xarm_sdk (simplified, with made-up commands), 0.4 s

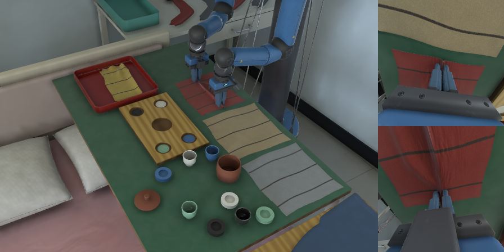R 415 49 14, 0 0 -100, 100 2 0, 11. L 411 246 15, 0 0 -100, 100 1 0, 7. Base. Camera 1183 1352 1097, -36 -64 -67, -88 48 2
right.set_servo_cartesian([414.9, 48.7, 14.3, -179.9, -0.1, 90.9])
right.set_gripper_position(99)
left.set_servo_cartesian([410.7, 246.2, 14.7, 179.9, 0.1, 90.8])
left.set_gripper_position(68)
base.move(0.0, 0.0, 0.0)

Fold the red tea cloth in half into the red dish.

right.set_servo_cartesian([415.0, 48.8, 28.5, -180.7, 0.0, 90.9])
right.set_gripper_position(52)
left.set_servo_cartesian([410.8, 246.2, 29.2, 179.0, 0.2, 90.8])
left.set_gripper_position(5)
base.move(-0.1, 0.0, 0.0)
